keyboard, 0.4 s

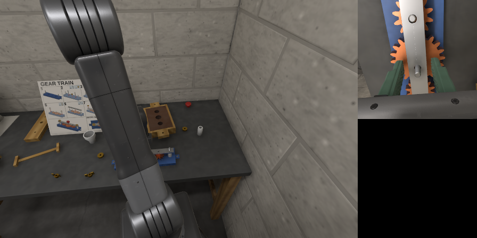R -162 640 451, 0 100 0, -10 0 99, 39. Base. Camera 705, 0 69 73, 100 0 0

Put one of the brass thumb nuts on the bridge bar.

> r5 w1
